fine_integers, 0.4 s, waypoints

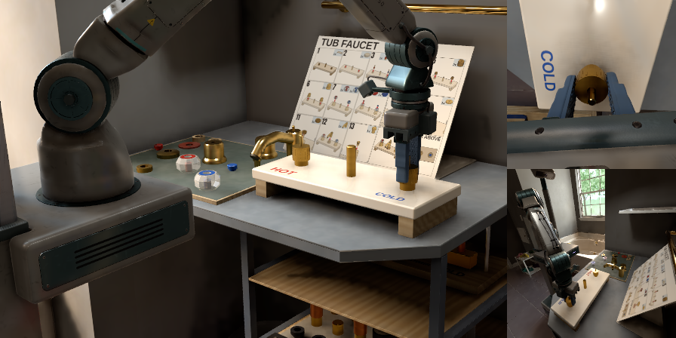R 530 -300 91, 0 0 -100, 99 13 0, 35. Base. Camera -558 -961 496, 69 66 -30, 68 -73 -4
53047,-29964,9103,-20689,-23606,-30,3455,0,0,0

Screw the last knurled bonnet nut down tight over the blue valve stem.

52955,-29947,9087,-28796,-12513,-68,0,0,-2,-1
